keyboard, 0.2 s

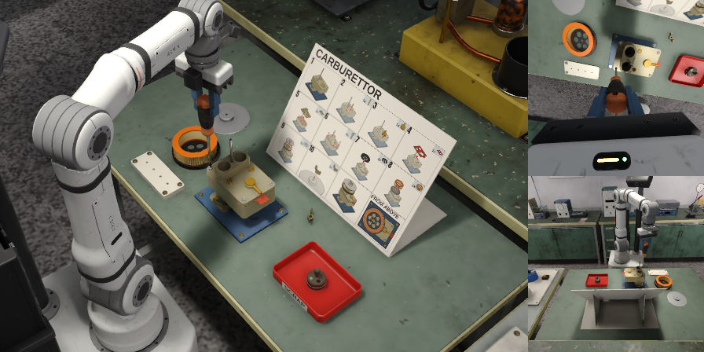R -122 1008 1132, -1 100 -1, 82 0 -57, 31. Base. Camera 1292, 0 73 68, 100 0 0

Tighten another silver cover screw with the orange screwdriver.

> a1 f1 q25 x31
